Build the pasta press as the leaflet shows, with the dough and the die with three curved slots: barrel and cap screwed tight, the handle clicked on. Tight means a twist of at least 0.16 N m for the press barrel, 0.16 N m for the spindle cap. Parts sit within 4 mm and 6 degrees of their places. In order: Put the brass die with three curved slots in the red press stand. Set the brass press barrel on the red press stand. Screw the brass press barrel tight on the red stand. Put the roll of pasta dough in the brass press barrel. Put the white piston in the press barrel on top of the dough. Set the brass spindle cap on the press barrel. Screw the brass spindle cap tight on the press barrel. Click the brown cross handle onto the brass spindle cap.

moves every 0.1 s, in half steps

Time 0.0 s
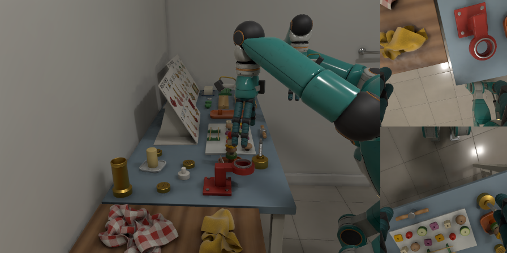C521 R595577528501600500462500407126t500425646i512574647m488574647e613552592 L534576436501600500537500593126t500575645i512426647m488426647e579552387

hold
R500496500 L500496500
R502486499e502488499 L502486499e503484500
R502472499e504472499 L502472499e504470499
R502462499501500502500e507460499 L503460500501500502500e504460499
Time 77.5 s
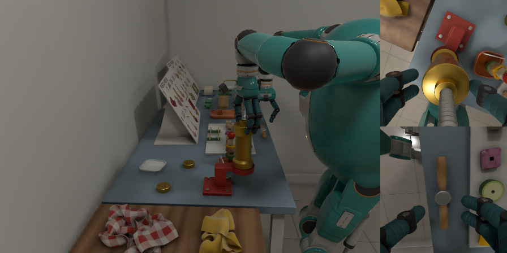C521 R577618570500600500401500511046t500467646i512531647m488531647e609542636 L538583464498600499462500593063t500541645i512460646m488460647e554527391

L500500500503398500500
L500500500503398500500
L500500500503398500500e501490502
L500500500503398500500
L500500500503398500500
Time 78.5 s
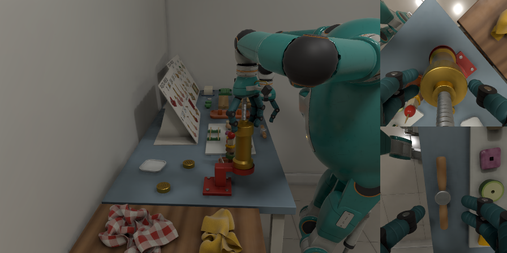C521 R577618570500600500401500511046t500467646i512531647m488531647e609542636 L538583464498600499427498431063t500541645i512460646m488460647e554525391

L499500498501398502500
L500500500503402500500
L500500500502434499500
L500500500500474500500
L500500500500494500500
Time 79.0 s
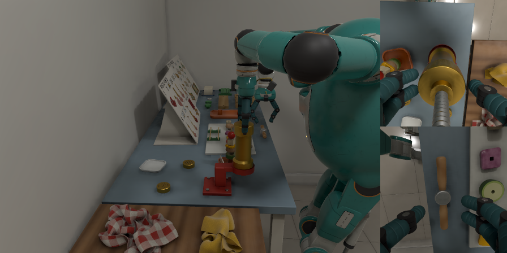C521 R577618570500600500401500511046t500467646i512531647m488531647e609542636 L537583463498600498487498401063t500541645i512460646m488460647e554524391

hold
Lt500497500i500502500m500503500
Lt500495500i500505500m500505500
Lm500505500
Lt500495500i500505500m500501500
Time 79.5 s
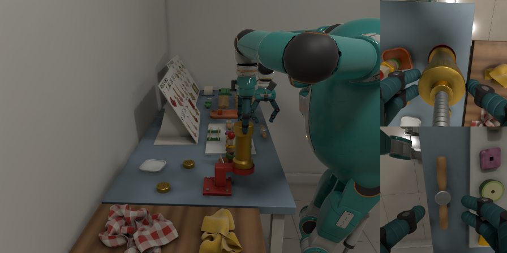C521 R577618570500600500401500511046t500467646i512531647m488531647e609542636 L538583463498600499488498401056t500537645i512463646m488463647e554524391

Lt500495500i500505500
L500500500t500500501i500500501
Lt500493499i500506499m500507499
Lt500483496i500514497m500515497
L500500500500504500500t500475492i500520495m500521495
L500500500500536500500m500520496
L500500500500576500500t500475493i500520496m500521496
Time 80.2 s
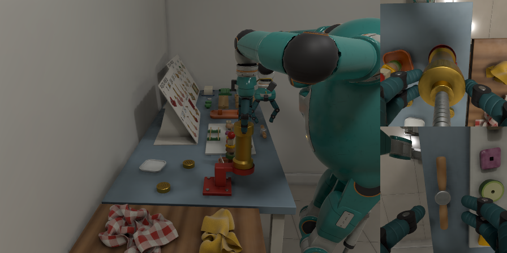C521 R577618570500600500401500511046t500467646i512531647m488531647e609542636 L537583463498600499477498403051t500533645i512466646m488465646e554524391

L500500500497596500500
L500500500497600500500
L501500502497602500500
L501500502497604500500e498498501
L503500500497604500500
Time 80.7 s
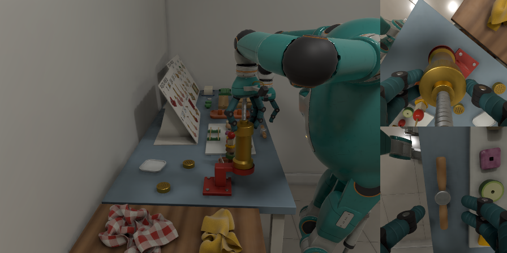C521 R577618570500600500401500511046t500467646i512531647m488531647e609542636 L537583463498600499408498462050t500534645i512467646m488466646e554525391

L503500500497602500500
L503500500497602500500
L503500500497602500500
L504500499497602500500
L504500499497602500500
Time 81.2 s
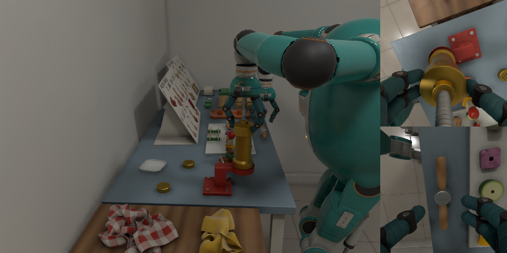C521 R577618570500600500401500511046t500467646i512531647m488531647e609542636 L537583464498600499416499555050t500535645i512468646m488466646e554527391

L504500499497604500500e500498500
L506500498497604500500
L506500498497602500500
L505500496496602498500t500473492i500518496m500518497
L505500496496602498500
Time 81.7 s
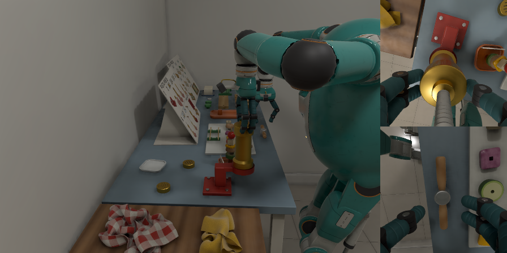C521 R577618570500600500401500511046t500467646i512531647m488531647e609542636 L537583464498600500498500600050t500535645i512467646m488466646e553528391

L505500496496602498500
L505500496496602501500
L505500493496602501500e503494500
L505500493494604499500
L502500493494604499500
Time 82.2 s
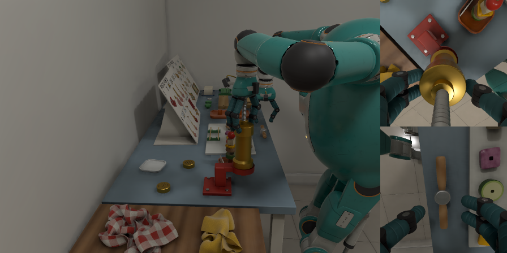C521 R577618571500600500401500511046t500467646i512531647m488531647e609541636 L537583464498600499582502558050t500534645i512467647m488466647e553528391

L502500493497602500500
L502500493497600500500
L499500493496602501500i500520495m500520495
L499500493496602501500
L499500493496602501500
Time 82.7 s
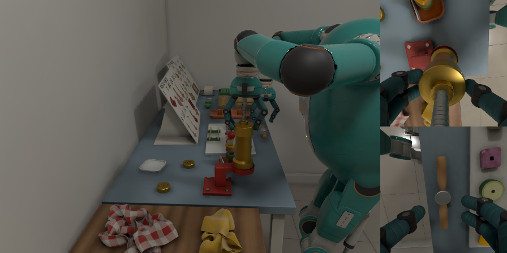C521 R577618570500600500401500511046t500467646i512531647m488531647e609542636 L538583464499600499594501465050t500534645i512466647m488465647e553530391

L499500496497602502500e502498499
L499500496498602501500
L499500496497600500500
L498500497497568500500
hold
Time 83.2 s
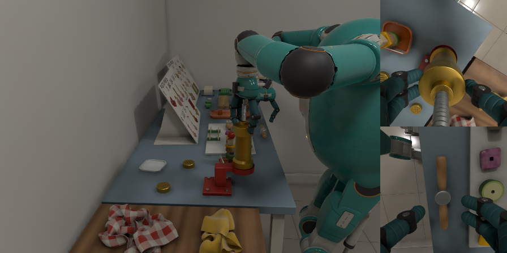C521 R577618570500600500401500511046t500467646i512531647m488531647e609542636 L538583464498600499534500406050t500533645i512466647m488465647e553531391

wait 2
Lt500484496i500513497m500513497
Lt500497500i500502500m500502500
Lt500501500i500499500m500499500
Lt500503500i500498500m500498500
L499500498500500500500t500503500i500497500m500497500
Lt500505500i500496500m500496500
Li500496500
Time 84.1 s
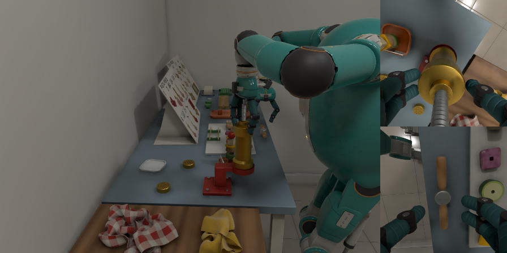C521 R577618570500600500401500511046t500467646i512531647m488531647e609542636 L537583463498600499532500405058t500537645i512462647m488461647e553531391

Li500498500m500499500
L500500500500486500500
L500500500501448502500t500501500
L500500500501418502500
L500500500503408500500
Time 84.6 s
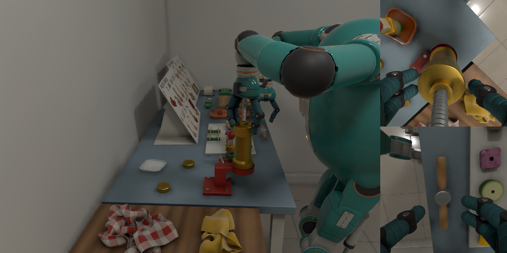C521 R577618570500600500401500511046t500467646i512531647m488531647e609542636 L537583463498600499563500422064t500541645i512460647m488460647e553531391

L500500500503406500500e502490499
L500500500503406500500
L500500500503406500500
L500500500503406500500
L500500500503420500500
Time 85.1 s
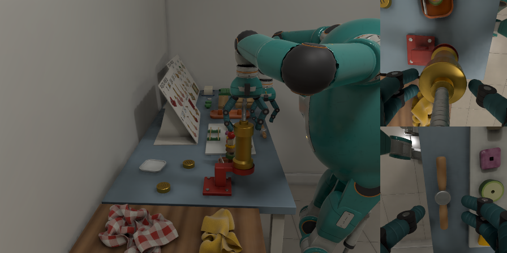C521 R577618570500600500401500511046t500467646i512531647m488531647e609542636 L537583463498600499600502500064t500541645i512460647m488460647e553529391

L500500500500458500500
L500500500500488500500
hold
hold
Lt500495500i500505499m500505499
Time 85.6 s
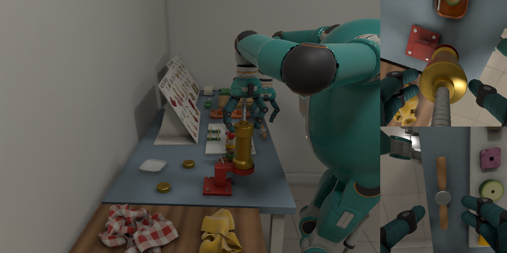C521 R577618570500600500401500511046t500467646i512531647m488531647e609542636 L537583463498600499598502519063t500541645i512460647m488460647e553529391

hold
Lt500495500i500505500m500505500
Lt500495500i500505500m500505500
Lt500501500i500500501m500505500
Lt500501500m500505500
Lt500492499i500506499m500505499
Lt500481496i500514497m500511498
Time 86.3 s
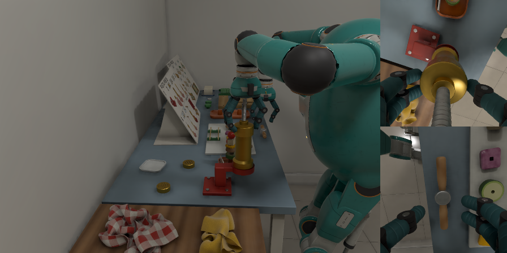C521 R577618570500600500401500511046t500467646i512531647m488531647e609542636 L537583463498600499598502519052t500535645i512465647m488467646e553529391

Lt500472492i500520495m500518495
Lm500518495
L500500500500510500500t500474492i500521495m500520495
L500500500500536500500
L500500500497556500500
L501498502497564500500
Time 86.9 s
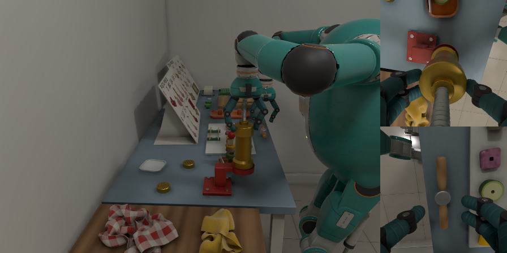C521 R577618570500600500401500511046t500467646i512531647m488531647e609542636 L537583463498600499600502502050t500534645i512465646m488468646e553530391

L501498502499564498500e500496500
L501500502499558498500
L501500502500554500500
L503500500500552500500
L503498500499544498500
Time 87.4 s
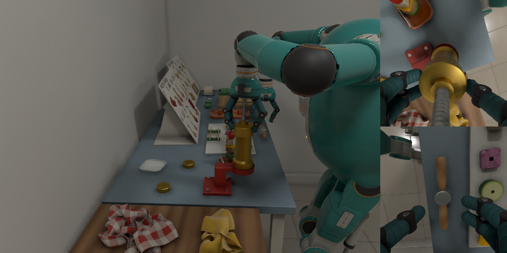C521 R577618570500600500401500511046t500467646i512531647m488531647e609542636 L537584463498600499583502445050t500534645i512465646m488467646e554530391

L504498502499526498500
L504500502
hold
hold
R501516502500502500500t500502500i500499500m500499500
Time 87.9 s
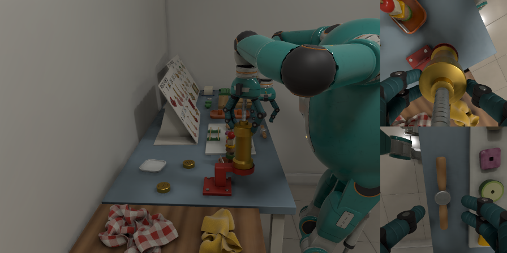C521 R577618570500600500401500511046t500467646i512531647m488531647e609542636 L537584463498600499577501436050t500534645i512465646m488467646e553530391

R503532500t500507499i500495499m500495499
R504546499t500503500i500496500m500496500
R503550500501502502500t500506499i500495499m500495499
R503544500t500512497i500490498m500490498
R503532500t500500501i500501500m500501500
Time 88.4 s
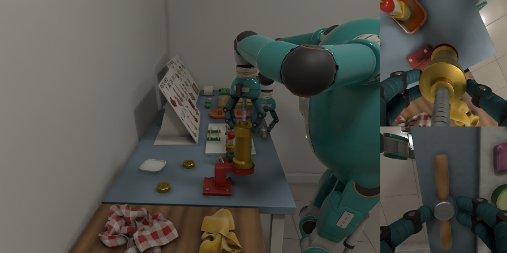C521 R578630570500600501401500513030t500476644i512524646m488524646e609549635 L537584463498600499577501436050t500534645i512465646m488467646e553530391

R503516500t500496501i500503501m500503501
hold
R500500500
hold
L500500500500500500500
hold
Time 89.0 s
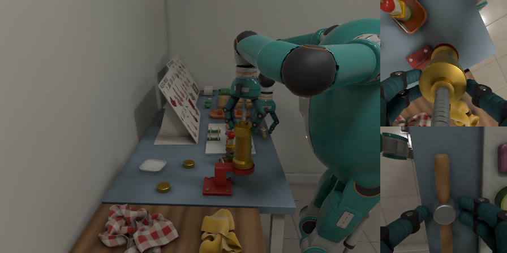C521 R578632570500600501401500513037t500472645i512526647m488526647e609551635 L537584463498600499577502436050t500534645i512465646m488468646e554530391

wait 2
Rt500502500i500497500m500497500 Lt500478494i500518496m500517496
Rt500505500i500495500m500495500 Lt500491498i500508499m500507499
Ri500495500m500495500 Lt500501500i500499500m500499500
Rt500504500i500495500m500495500 Lt500502500i500498500m500498500
Rt500504500i500495500m500495500 Lt500502500i500497500m500497500
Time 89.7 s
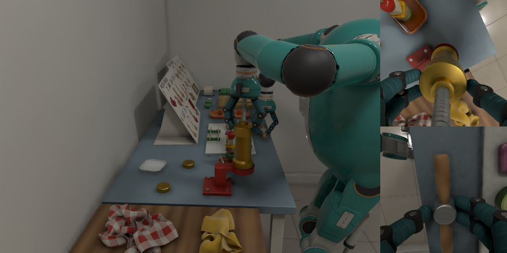C521 R578632570500600501401500513027t500477645i512521647m488521647e609551635 L537584463498600499577501436054t500536645i512464646m488466646e554530391

Rt500504500i500495500m500495500 Lt500503500i500496500m500496500
Rt500504500i500495500m500495500 Lt500510500i500490500m500489500
Rt500501499i500498499m500498499 Li500492500
Rt500511496i500491497m500492497
Rt500519492i500485494m500485494
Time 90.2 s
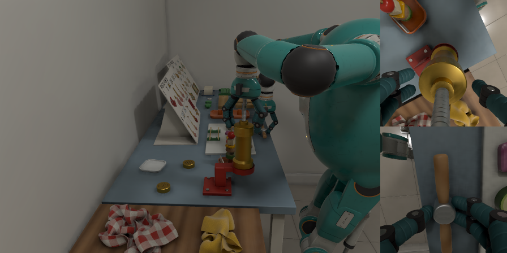C521 R578632570500600501401500513020t500480645i512518647m488517647e609551635 L537584463498600499577501436074t500546645i512455647m488455646e553530391

Rt500524489i500482492m500482492
R500484500m500483493 L503498500
R500464500i500481493m500482493
R497438490 L503498500
R491418476
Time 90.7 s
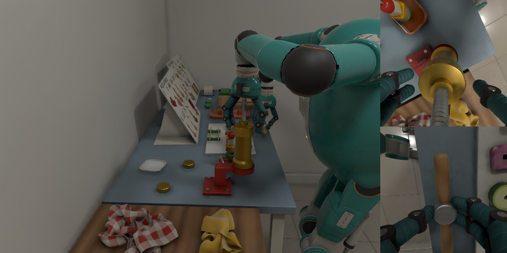C521 R578624570500600500401499513017t500482644i512517646m488516646e608547636 L537583464498600499577501436075t500547645i512454646m488454646e553530391

R483414455
R475424436499498498500
R471430424
R470430422e422468442 L500498500
R471428424 L500484500
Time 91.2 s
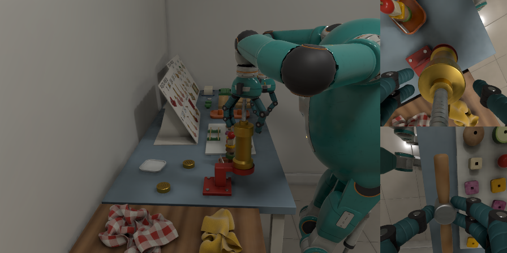C521 R572605555500600500401500512017t500482644i512517647m488516646e591538625 L537583464498600499577501436075t500547645i512454646m488454646e553530391

R471428424 L500466500
R471430424 L500440500
R470430422500498500500 L498416501
R470430422 L499402498
R471430424 L498400497499496498500
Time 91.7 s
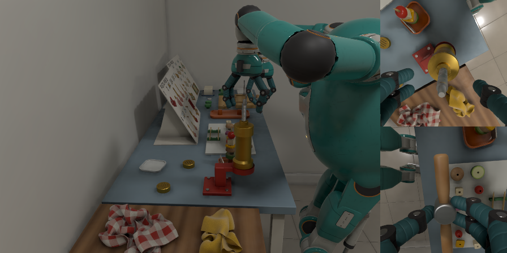C521 R563583531500600501401500511017t500482644i512517647m488516646e574528605 L537565464498600499577502436075t500547645i512454646m488454646e553523392

R471428424 L475420481499486498500
R471428424498498501500 L446448461499474498500
R470430422 L427474443500464500500
R470432422 L419490436500458500500
R469438418 L417498436500456500500
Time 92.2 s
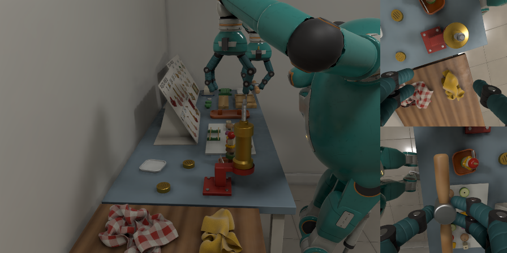C521 R555564510500600501401500511017t500482644i512517647m488516646e567516583 L523552452499600499591500458075t500547645i512454646m488454646e556519391

R466444415 L417500436500454500500e508496494
R464452412500498500500 L417500436500454500500
R464460406 L417498436501456502500e497492505
R465472403498498501500 L424500442501464502500e492492509
R462482403 L432500449498472501500e487498513
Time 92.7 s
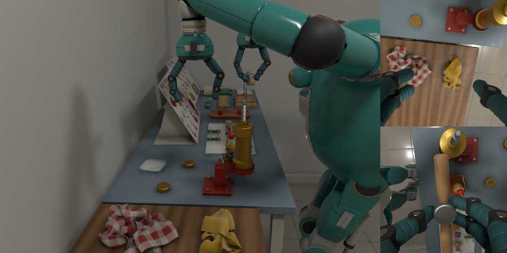C521 R545552485501600501400500509017t500482644i512517647m488516646e566508555 L501551435501600500600499498075t500547645i512454646m488454646e556518391

R464494409 L448502462498480501500
R467500419 L461498472500488503500
R476504437 L478498484
R483504455498500501500 L493500495498498501500
R489500476t500522490i500481491
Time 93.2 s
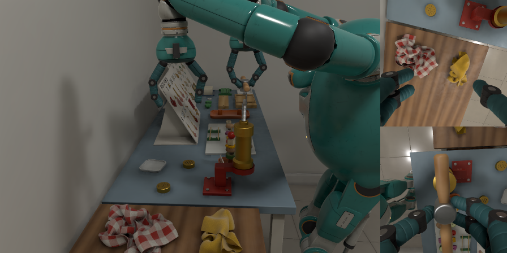C521 R538552465501600501400501509017t500482644i512517647m488516646e573508529 L492551428501600500600499509075t500547645i512454646m488454646e553518394

R494500492 L501500502
hold
hold
R501504502501500504500
R504508502501500507500
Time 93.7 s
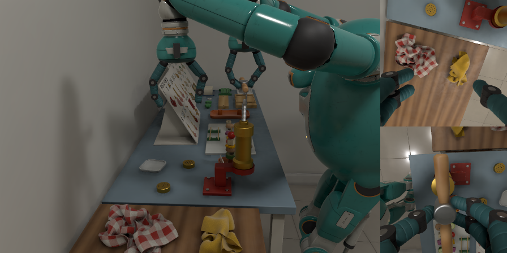C521 R537552464500600500400500509017t500482644i512517646m488516646e573509528 L492551428500600499600500509075t500547645i512454646m488454646e553518394

R504508502
R504508502
R501516502
R500524500
R500524500
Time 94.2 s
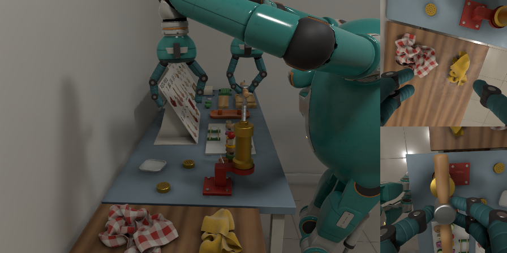C521 R538557465497600500400497509017t500482644i512517646m488516646e572511531 L492551428500600499600500509075t500547645i512454646m488454646e553518394

R500518500e498502504
R500514500
R500512500
R500514500
R500512500
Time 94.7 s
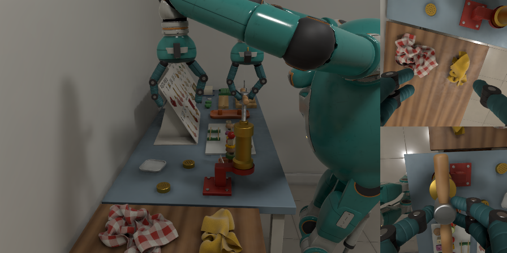C521 R538561464497600500400497509017t500482644i512517646m488516646e571512532 L492551428500600499600500509075t500547645i512454646m488454646e553518394

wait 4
R498504501
R498500501
R498498501
R500496503
hold
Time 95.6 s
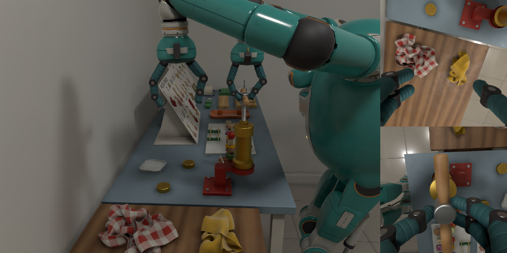C521 R538561464497600500400497509017t500482644i512517646m488516646e571512532 L492551428500600500600500509075t500547645i512454646m488454646e553518394

hold
R498498501t500512496i500490497m500491497
Rt500501500i500499500m500499500
Rt500499500i500501500m500501500
Rt500498500i500503500m500503500
Rt500497499i500504499m500504499
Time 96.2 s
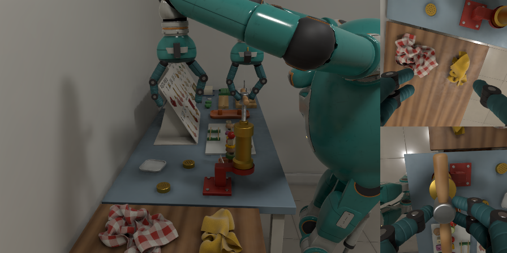C521 R538561465497600500400497509022t500479645i512519647m488518647e571512532 L492551428500600499600500509075t500547645i512454646m488454646e553518394

Rt500492500i500509500m500510500
R500502500t500482500i500516500m500517500
R502498499t500483500i500518500m500519500
R502482499t500488500i500513500
R502462503m500507500
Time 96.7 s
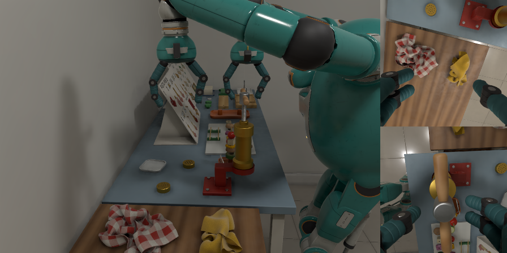C521 R538559464497600500400497509060t500461645i512537646m488537646e571511532 L492551428500600499600500509075t500547645i512454646m488454646e553518394

R507446522
R513440543
R521458572
R528482595500500497500e477488610
R530496603
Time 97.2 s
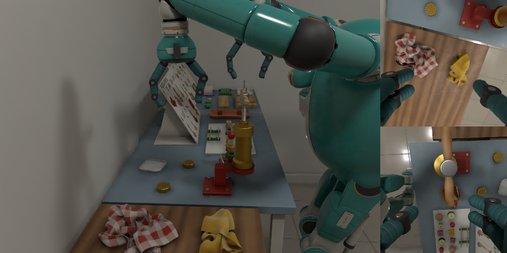C521 R541548476497600500400497509064t500459645i512540646m488540646e568505549 L492551428500600500600500509075t500547645i512454646m488454646e553518394

R529498602500500497500e494490612
R529500592e505482600
R525498580502500496500e509486582
R520498561
R513500543
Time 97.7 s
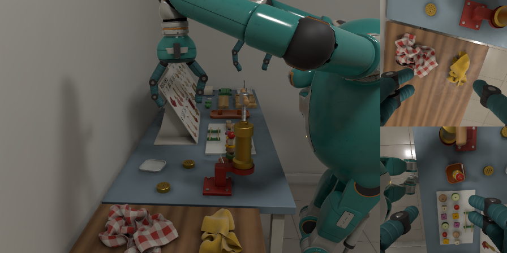C521 R549547502499600500400499509064t500459645i512540646m488540646e568503574 L492551428500600499600500509075t500547645i512454646m488454646e553518394

R506498521
R502500506
hold
hold
hold
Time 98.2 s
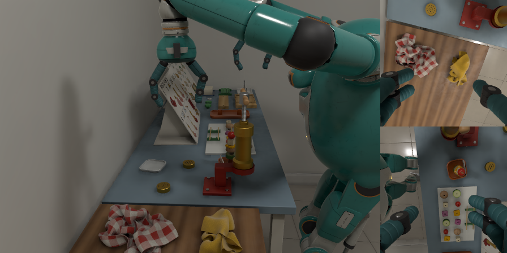C521 R550547505499600501400499509064t500459645i512540646m488540646e569503577 L492551428500600499600500509075t500547645i512454646m488454646e553518394

hold
hold
hold
hold
hold
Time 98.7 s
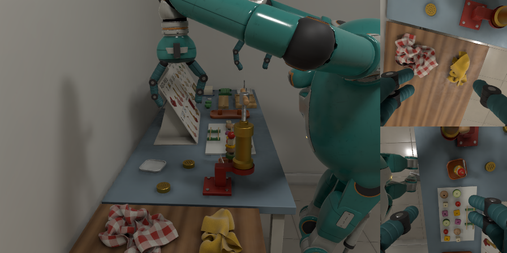C521 R550547505499600501400499509064t500459645i512540646m488540646e569503577 L492551428500600499600500509075t500547645i512454646m488454646e553518394

done
